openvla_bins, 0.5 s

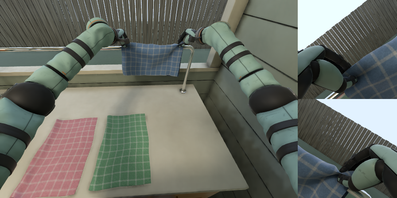R 159 -278 619, -40 30 86, -10 -95 29, 3, tips 14 34 103, 18 49 104, 3 51 105. L -114 -268 607, 21 29 93, -2 96 -29, 2, tips 14 -34 103, 18 -48 104, 3 -50 106. Base. Head -3 36. Camera 1374, 1 -73 -68

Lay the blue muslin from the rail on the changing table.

129 128 124 128 128 128 2 128 129 127 129 127 127 128 127 128 127 126 124 128 128 128 0 128 128 128 128 128 128 128 128 128 128 128 128 128 128
